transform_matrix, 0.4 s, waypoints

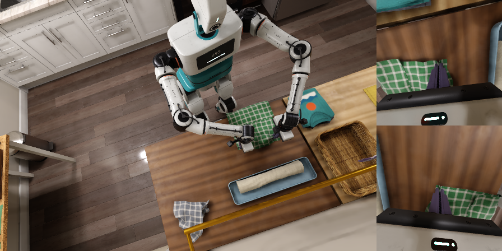R 528 -58 814, 0 0 -100, -98 21 0, 2. L 571 140 814, 0 0 -100, 98 -21 0, 2. Base. Camera 713 -320 1976, -36 4 -93, 46 88 -14
right matrix: -0.212 -0.977 -0.003 0.528 -0.977 0.212 0.002 -0.058 -0.002 0.003 -1.000 0.814; gripper: 0.002
left matrix: 0.211 0.978 -0.001 0.571 0.978 -0.211 0.005 0.140 0.004 -0.002 -1.000 0.814; gripper: 0.002
base: 0.000 0.000 0.000

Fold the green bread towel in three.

right matrix: -0.220 -0.972 0.087 0.517 -0.975 0.219 -0.022 -0.055 0.002 -0.089 -0.996 0.844; gripper: 0.001
left matrix: 0.219 0.972 0.089 0.562 0.976 -0.218 -0.017 0.148 0.002 0.090 -0.996 0.844; gripper: 0.003
